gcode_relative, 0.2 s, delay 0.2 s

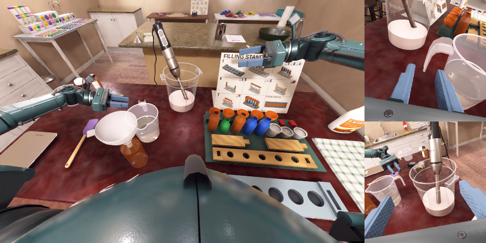R 607 -178 321, 23 94 -26, 97 -24 0, 100. L 525 312 135, 29 -89 -35, -95 -31 0, 32. Base. Head 5 50. Camera 106 6 515, 64 6 -76, 9 -100 0

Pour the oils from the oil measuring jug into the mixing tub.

T2 G91 G1 X3.5 Y-21.8 Z-9.3 A0.0 B0.0 C-0.3 S31.8
